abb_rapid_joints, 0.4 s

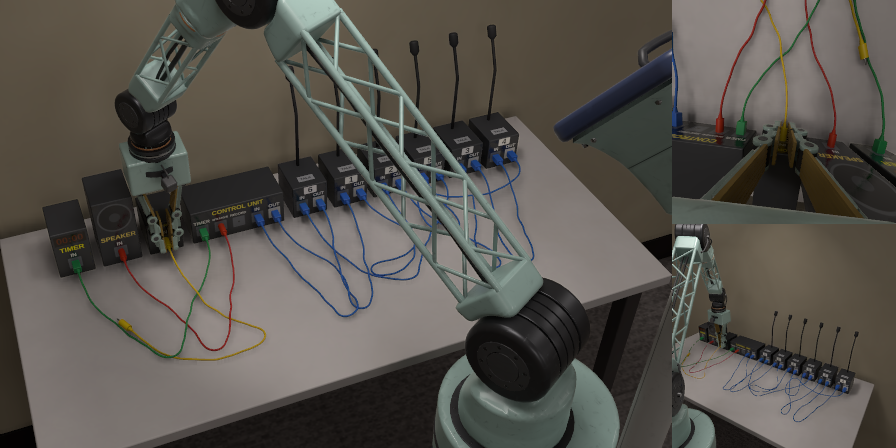R joints 60 46 97 -1 36 30, 432 -716 52, 0 -2 -100, 100 1 0, 12. Torso joints 52. Base. Camera 625 730 1317, -28 -70 -65, -93 37 0
MoveAbsJ [60.5,46.0,97.2,-0.8,35.9,29.7], vmax, fine, tool0;
g_MoveTo 11.9;
Set_torso [52.0];
Set_base [0.0,0.0,0.0];

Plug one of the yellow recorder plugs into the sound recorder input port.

MoveAbsJ [60.5,45.9,97.4,-0.9,35.9,29.7], vmax, fine, tool0;
g_MoveTo 34.1;
